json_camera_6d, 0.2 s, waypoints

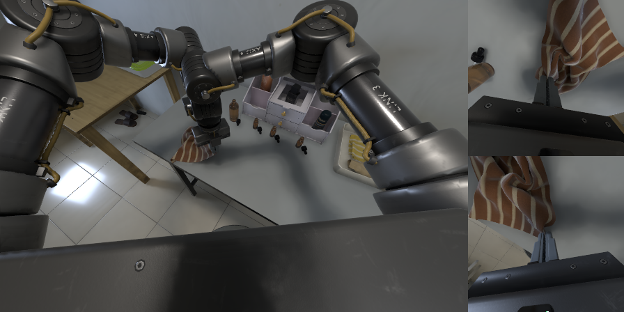R -72 -25 581, 0 53 85, 92 -34 21, 3. L -127 -141 654, 0 54 84, -92 33 -21, 3. Base. Head -5 58. Camera 554, 0 -53 -85
{"right": {"position": [-0.072, -0.025, 0.581], "rotation": [-0.399, -0.778, 0.485, 0.917, -0.340, 0.210], "gripper": 0.003}, "left": {"position": [-0.127, -0.141, 0.654], "rotation": [0.393, 0.777, -0.492, -0.919, 0.332, -0.211], "gripper": 0.003}, "base": [0.000, 0.000, 0.000], "head": [-0.089, 1.011]}

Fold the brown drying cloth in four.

{"right": {"position": [-0.058, -0.037, 0.548], "rotation": [-0.478, -0.745, 0.465, 0.879, -0.406, 0.251], "gripper": 0.000}, "left": {"position": [-0.133, -0.159, 0.624], "rotation": [0.472, 0.744, -0.472, -0.882, 0.398, -0.253], "gripper": 0.000}, "base": [0.000, 0.000, 0.000], "head": [-0.090, 1.010]}
